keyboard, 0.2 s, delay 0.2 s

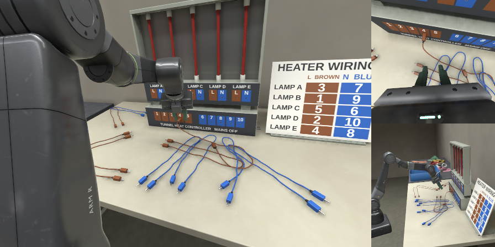R -47 301 651, 3 90 43, 100 0 -8, 27. Base. Camera 430, -4 45 89, 100 9 0

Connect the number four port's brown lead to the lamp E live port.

> d45 f14 s14 q6
